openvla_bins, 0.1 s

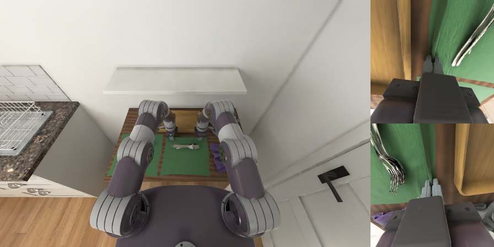R 106 102 965, 0 61 79, -1 -79 61, 7. L -96 100 966, -1 61 79, -1 79 -61, 7. Base. Head 0 52. Camera 838, 0 -61 -79

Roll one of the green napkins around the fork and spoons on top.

128 128 128 128 128 128 16 128 128 128 128 128 128 13 128 128 128 128 128
